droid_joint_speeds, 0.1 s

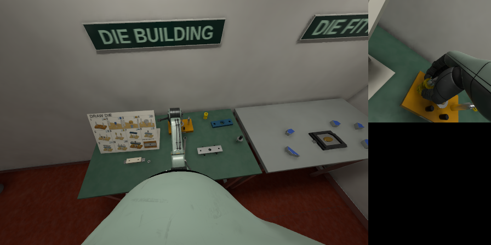R joints 0 20 92 3 -76 -2, 706 29 83, -1 3 -100, 100 4 -1, 24, tips 20 35 149, 31 78 150, 8 77 150, -14 51 67. Torso joints 723. Base. Head -6 52. Camera 105 -8 846, 61 -6 -79, -10 -99 0

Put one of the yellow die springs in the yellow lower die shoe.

[0.00, 0.00, -0.02, 0.00, 0.02, 0.00, 0.77, -0.002, -0.011, 0.001, 0.004, 0.011, -0.001, 0.000, 0.010, 0.001, 0.000, 0.000, 0.000, 0.000, 0.000, 0.000, 0.00, 0.00, 0.00]
